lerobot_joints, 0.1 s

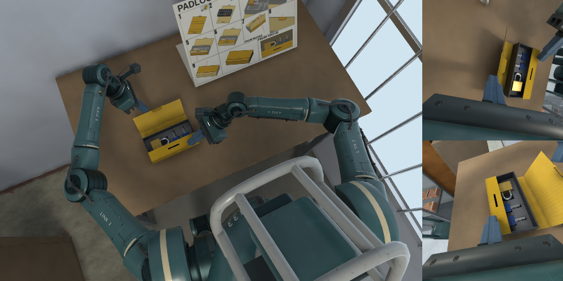R joints 68 21 -84 94 -80 50 -40, 402 106 49, -17 72 -68, 98 19 -5, 0. L joints 70 37 -60 61 -86 99 -53, 543 234 74, -20 -41 -89, -94 -18 29, 0. Torso joints 396. Base. Camera 103 127 1030, 28 -8 -96, -24 -97 1
{"right_j1.pos": 67.9, "right_j2.pos": 21.0, "right_j3.pos": -84.1, "right_j4.pos": 93.5, "right_j5.pos": -80.3, "right_j6.pos": 50.4, "right_j7.pos": -39.6, "right_grip.pos": 0, "left_j1.pos": 69.6, "left_j2.pos": 36.6, "left_j3.pos": -59.7, "left_j4.pos": 61.4, "left_j5.pos": -85.6, "left_j6.pos": 99.3, "left_j7.pos": -53.0, "left_grip.pos": 0, "t1.pos": 396.0, "forward.pos": 0.0, "left.pos": 0.0, "turn_left.pos": 0.0}

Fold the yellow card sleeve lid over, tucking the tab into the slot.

{"right_j1.pos": 67.8, "right_j2.pos": 20.9, "right_j3.pos": -84.6, "right_j4.pos": 93.3, "right_j5.pos": -80.8, "right_j6.pos": 50.6, "right_j7.pos": -39.4, "right_grip.pos": 1, "left_j1.pos": 67.6, "left_j2.pos": 37.3, "left_j3.pos": -59.5, "left_j4.pos": 63.3, "left_j5.pos": -83.1, "left_j6.pos": 100.8, "left_j7.pos": -50.7, "left_grip.pos": 0, "t1.pos": 395.5, "forward.pos": 0.1, "left.pos": 0.0, "turn_left.pos": 0.0}
